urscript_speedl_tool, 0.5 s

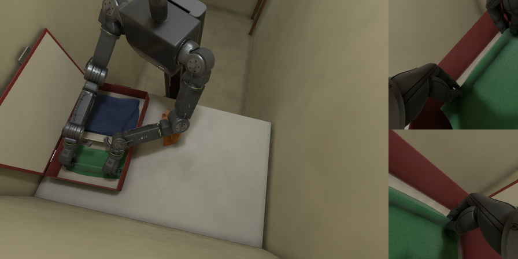R -517 1047 182, -10 97 -22, -40 -24 -88, 3, tips 10 27 105, 18 42 105, 3 43 107, -11 39 102, -24 40 92. L -329 1047 149, -10 97 -21, 41 23 88, 1, tips 16 -30 105, 18 -45 106, 3 -42 105, -11 -38 102, -23 -40 92. Base. Camera 1097, 9 93 35, 99 -10 0

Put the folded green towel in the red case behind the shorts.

speedl(in_tool([0.002, 0.001, 0.012, 0.02, 0.00, -0.01]), a=5) # right
rq_move(255) # right
set_thumb([0.000, 0.000, 0.000]) # right
set_index([0.000, 0.000, 0.000]) # right
set_middle([0.000, 0.000, 0.000]) # right
set_ring([0.000, 0.000, 0.000]) # right
set_little([0.000, 0.000, 0.000]) # right
speedl(in_tool([0.000, -0.002, 0.014, -0.02, 0.00, 0.00]), a=5) # left
rq_move(254) # left
set_thumb([0.000, 0.000, 0.000]) # left
set_index([0.000, 0.000, 0.000]) # left
set_middle([0.000, 0.000, 0.000]) # left
set_ring([0.000, 0.000, 0.000]) # left
set_little([0.000, 0.000, 0.000]) # left
set_base([0.000, 0.000, 0.000])
